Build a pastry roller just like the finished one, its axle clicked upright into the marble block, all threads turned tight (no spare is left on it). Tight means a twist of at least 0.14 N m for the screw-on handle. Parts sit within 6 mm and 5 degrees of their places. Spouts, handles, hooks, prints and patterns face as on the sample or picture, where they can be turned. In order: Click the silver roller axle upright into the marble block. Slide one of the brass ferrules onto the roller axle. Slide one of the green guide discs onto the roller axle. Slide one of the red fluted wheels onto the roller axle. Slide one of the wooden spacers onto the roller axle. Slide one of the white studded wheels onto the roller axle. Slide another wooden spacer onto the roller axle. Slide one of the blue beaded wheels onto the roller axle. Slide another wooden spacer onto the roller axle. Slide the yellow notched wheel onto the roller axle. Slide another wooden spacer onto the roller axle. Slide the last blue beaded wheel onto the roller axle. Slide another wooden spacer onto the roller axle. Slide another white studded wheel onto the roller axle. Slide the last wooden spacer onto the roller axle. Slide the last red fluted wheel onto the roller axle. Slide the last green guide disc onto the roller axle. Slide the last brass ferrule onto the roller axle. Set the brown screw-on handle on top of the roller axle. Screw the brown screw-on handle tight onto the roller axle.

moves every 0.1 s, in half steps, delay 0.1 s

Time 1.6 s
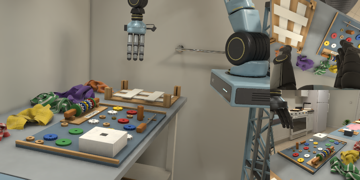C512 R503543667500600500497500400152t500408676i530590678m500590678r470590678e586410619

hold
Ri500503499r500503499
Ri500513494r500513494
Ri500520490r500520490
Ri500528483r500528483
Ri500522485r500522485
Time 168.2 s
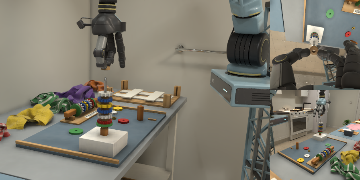C512 R476538517500600500524500597021t500473658i530600674m500518660r470600674e574410533

R500512502
R500522502
R500526502
R500524502
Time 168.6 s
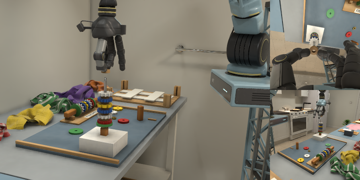C512 R476541518500600500524500597021t500473658i530600674m500518660r470600674e573411532

R500520502
R498518500
R500516500
R500520502
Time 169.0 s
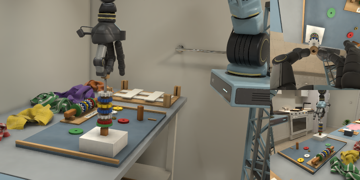C512 R476546518500600500524500597021t500473658i530600674m500518660r470600674e571412531

R500528502
R500534500
R500538500
R500536500
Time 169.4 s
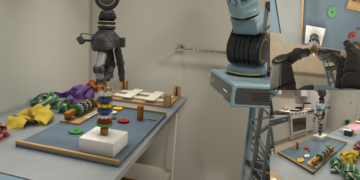C512 R476552518500600500524500597021t500473658i530600674m500518660r470600674e569414529

R500530500
R500520502
hold
R500502502
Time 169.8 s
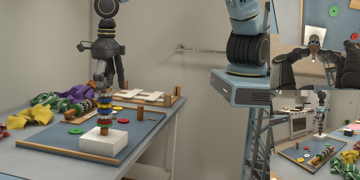C512 R476558518500600500524500597021t500473658i530600674m500518660r470600674e566416527

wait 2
R500500500t500502499m500498499
R500498500t500501500m500499500
Rt500499500m500501500
R496498503
R481492507t500498500m500502500
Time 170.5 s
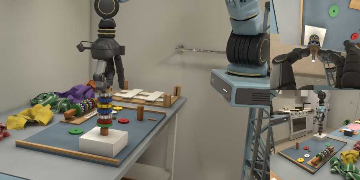C512 R476558518500600500524500597022t500473658i530600674m500518660r470600674e566416527

R459488512t500498500m500502500
R436496517t500495500i500502499m500506500r500502499
R422512523t500492500i500513492m500510500r500513492
R423542527t500491502i500516490m500513500r500516490
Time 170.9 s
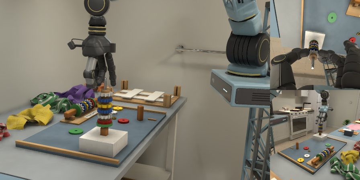C512 R466557521500600500524500597029t500470658i530601673m500522660r470601673e561419527

R435566529500498502500t500489507i500516489m500513504r500516489
R452576535t500490511i500513491m500513510r500512491
R470572545t500492510i500509493m500509510r500509493
R496562557t500498505i500506495r500506495
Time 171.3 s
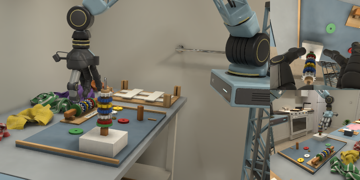C512 R453570528501600500523499597057t500458666i530620661m500539667r470619661e546429525

R520550568t500498502r500504497
R541538577500498502500t500498501
R556532583t500500499i500501499
R563530588t500502498
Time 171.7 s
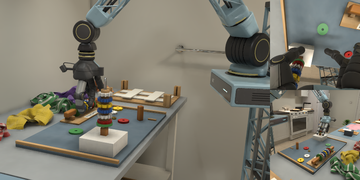C512 R458581543500600500522500598064t500454671i530624657m500541671r470625657e540431530

R563530588500500500500t500502498
R561530588
R561530588
R561530588500498498500
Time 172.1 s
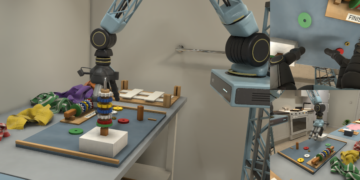C512 R471587562499600500522500598062t500456669i530624657m500541671r470624657e540427541

R563530588
R563530586
R560530584
R551536574
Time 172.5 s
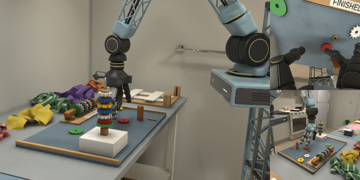C512 R484594580500600500521500598062t500456669i530624657m500541671r470624657e538425554

R538540557
R523540531
R508534513
R500520502
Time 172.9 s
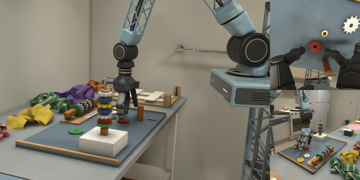C512 R491602591500600500521500598062t500456669i530625657m500541671r470624657e533428565

R500506500
hold
hold
R500510500t500502497m500498497
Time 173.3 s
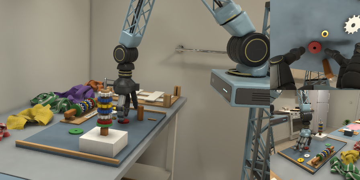C512 R491604591500600500521500598062t500456669i530625657m500541671r470624657e532429566

R500522498t500505493m500495493
R500524498m500496493
R500518500t500503495m500496493
R500510502t500502496m500496495
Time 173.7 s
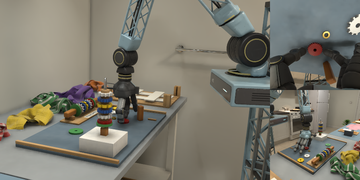C512 R491608591500600500521500598052t500461663i530625657m500536664r470624657e529431567

R500506500m500496497
R500504500t500501497m500496499
Rt500502499m500495500
Rt500503500m500501500
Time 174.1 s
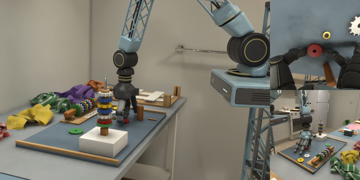C512 R491609591500600500521500598045t500463658i530625657m500532660r470624657e528433568

Rt500500502m500499499
Rt500502501i500496503m500496498r500496503
R500498500i500493506m500494498r500493506
R500494500i500492506r500493506
R500492500t500502499i500493505r500492506
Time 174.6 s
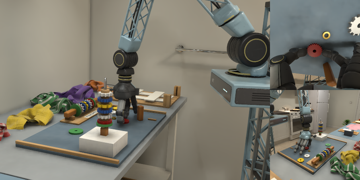C512 R491609591500600500521500598043t500464659i530621660m500530659r470621660e528432568

R500488500t500503498i500492505m500496499r500492506
R500482500t500504498i500494505m500495499r500492505
R500468498i500494504m500494499r500492505
R499452494t500505498i500493505m500493498r500492505
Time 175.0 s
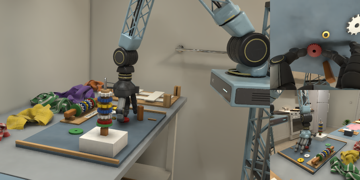C512 R491606591500600500521500598042t500464658i530612666m500530659r470612667e530431567

R495428480i500492505r500492505
R493412465i500492505r500492505
R491404453i500492505r500493504
R489404449i500493504
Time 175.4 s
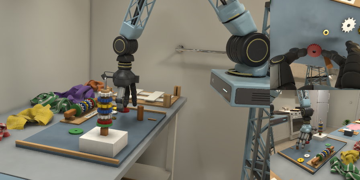C512 R490592587500600500521500598041t500464658i530604672m500529660r470602673e541422560

R489404447r500497501
R489406447
R489406447500502500500t500505497r500498501
R489404447
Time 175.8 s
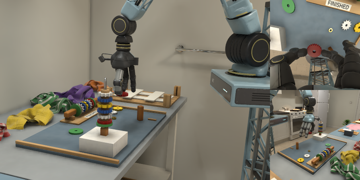C512 R488571576500600500521500598041t500464658i530597676m500529660r470597675e558413552

R488404445
R488406445
R486412443
R485420439500502498500
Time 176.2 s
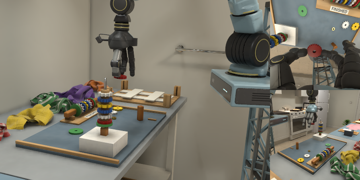C512 R486551564499600500522500598041t500465657i530597676m500530660r470596676e573406551

R484442426
R480468412
R478490402
R477504396
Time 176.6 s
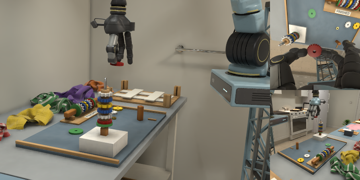C512 R482538546500600500523500597041t500465657i530597676m500530660r470596676e578405547

R477508394
R478508398
R482508416498502500500
R487512439
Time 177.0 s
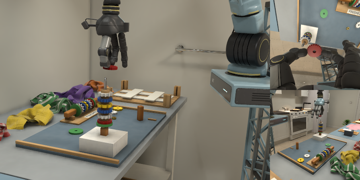C512 R478539526500600501523499597041t500465657i530597676m500530660r470596676e575408540

R493518467
R496518486
R500512498
hold
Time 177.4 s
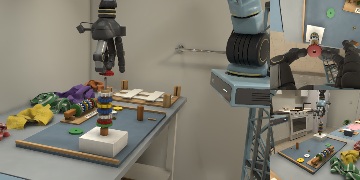C512 R476542517500600500524500597041t500465657i530597676m500530660r470596676e572411535

hold
R500500500
hold
R496502501
R494502501
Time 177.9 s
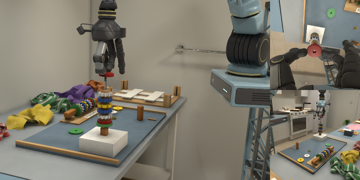C512 R476543517500600500524500597041t500465657i530597676m500530660r470596676e571411535

R494502501
R498504502
R500510502
R502516500
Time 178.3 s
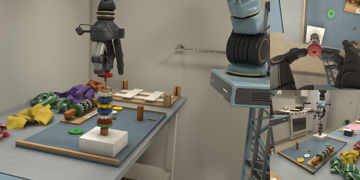C512 R475544517500600500524500597041t500465657i530597676m500530660r470596676e570411534

R500524500
R500530500500498502500
R500528500500492502500
R500522500500486500500
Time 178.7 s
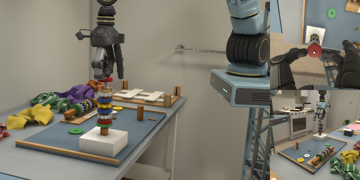C512 R475550517500600500523500597041t500465657i530597676m500530660r470596676e568413533

R500516500500482500500
R500514500500480500500
R500516500
R500516502500496500500
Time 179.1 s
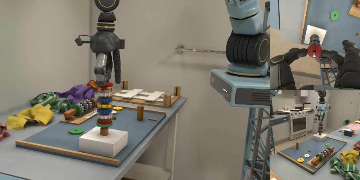C512 R475553517500600500511500599041t500465657i530597676m500530660r470596676e566414533

R500510500
R500504500
hold
hold
